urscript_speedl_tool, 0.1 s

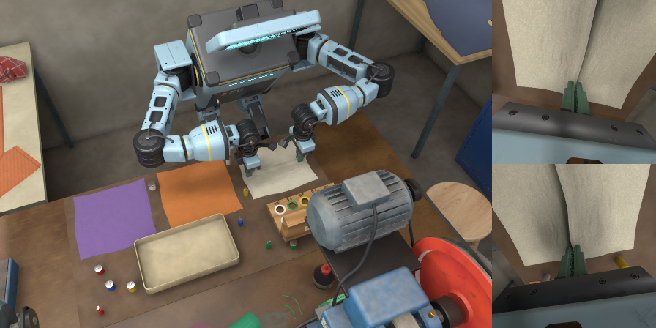R -7 1225 937, 0 100 0, 36 0 -93, 3. L 182 1225 1004, 1 100 0, -37 1 93, 3. Base. Camera 1239, -1 78 62, 100 1 0

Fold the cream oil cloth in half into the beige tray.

speedl(in_tool([0.001, 0.001, -0.010, 0.00, 0.00, 0.00]), a=5) # right
rq_move(243) # right
speedl(in_tool([-0.010, 0.003, 0.000, 0.00, 0.00, 0.00]), a=5) # left
rq_move(255) # left
set_base([0.000, 0.000, 0.00])
